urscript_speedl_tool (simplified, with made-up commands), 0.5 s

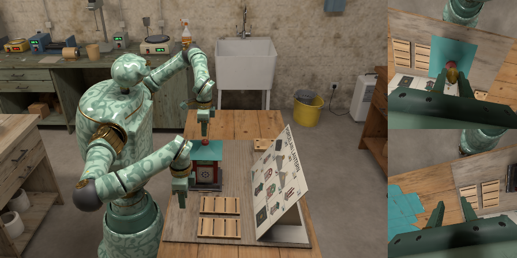R -68 777 791, 1 100 0, 9 0 100, 39. L 15 732 1148, -1 100 1, 11 -1 99, 27. Base. Camera 1839, -2 53 85, 100 4 0

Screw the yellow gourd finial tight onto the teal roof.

right: speedl(in_tool([0.000, 0.000, 0.000, 0.00, 0.00, 0.00]), a=5)
right: rq_move(164)
left: speedl(in_tool([-0.002, -0.007, 0.003, 0.00, 0.00, -0.03]), a=5)
left: rq_move(255)
set_base([0.000, 0.000, 0.000])
